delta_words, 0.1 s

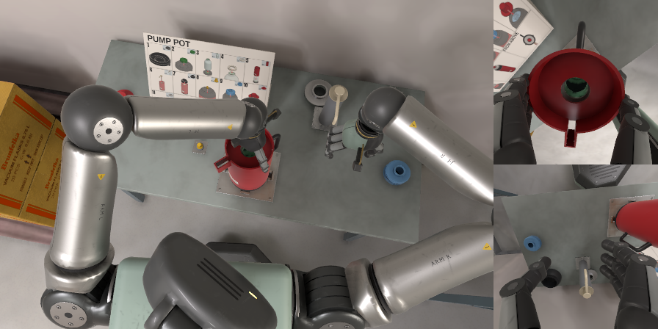R 274 893 319, 0 100 0, -98 0 19, 79, tips 0 -49 145, 23 48 147, 0 47 146, -23 47 147. L 11 961 353, 0 100 5, 56 4 -83, 126, tips 0 76 144, 23 -74 146, 0 -78 145, -23 -74 146. Base. Camera 1225, 0 95 30, 100 0 0

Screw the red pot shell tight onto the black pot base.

R right 0 tipaway 0 close 1t500500500i500500500m500500500r500501501 L left 1 down 1 near 1 cw 1 close 5t500460508i500518505m500525508r500526506 B500500500
